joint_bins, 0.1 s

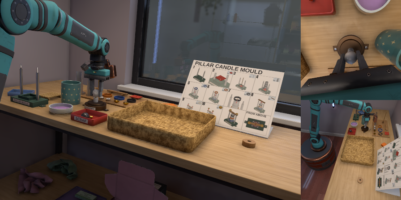R joints -9 15 90 0 74 0, 798 113 71, 0 0 -100, -14 99 0, 33. Camera -238 -645 377, 88 40 -24, 43 -90 9

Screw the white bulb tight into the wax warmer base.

128 128 128 128 128 171 53
